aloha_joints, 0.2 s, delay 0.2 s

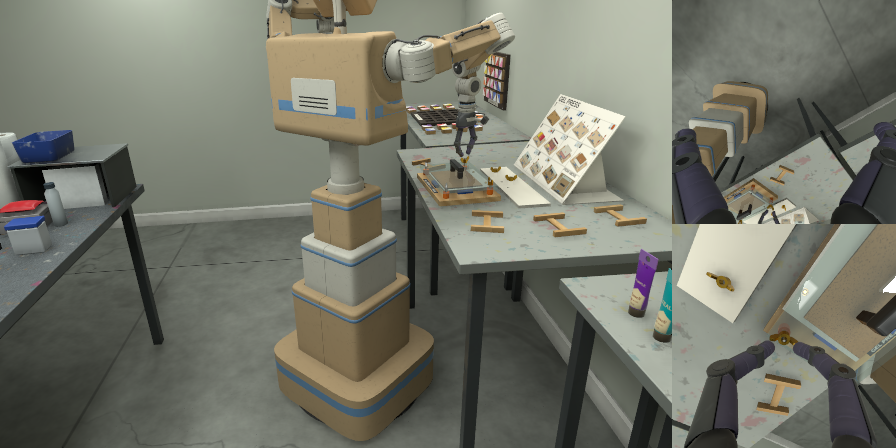R joints 105 21 -128 95 -56 10 -9, 411 -221 915, 0 0 -100, -99 15 0, 21, tips 0 -19 146, 0 18 147. L joints 142 43 -140 90 -81 35 -47, 391 429 1130, 0 0 -100, 98 18 0, 126, tips 0 101 127, 0 -103 129. Torso joints 557. Base. Camera -1158 -1090 1412, 65 65 -40, 68 -73 -6
[2.485, 0.759, -2.440, 1.567, -1.420, 0.606, -0.812, 1.00, 0.000, 0.101, 0.127, 0.000, -0.103, 0.129, 1.831, 0.362, -2.228, 1.654, -0.983, 0.181, -0.150, 0.17, 0.000, -0.019, 0.146, 0.000, 0.018, 0.147, 0.557, 0.000, 0.000, 0.000]

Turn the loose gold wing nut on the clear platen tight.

[2.486, 0.758, -2.441, 1.565, -1.421, 0.608, -0.814, 1.00, 0.000, 0.102, 0.126, 0.000, -0.103, 0.129, 1.801, 0.357, -2.226, 1.630, -0.981, 0.169, -0.892, 0.16, 0.000, -0.019, 0.146, 0.000, 0.018, 0.147, 0.556, 0.000, 0.000, 0.000]
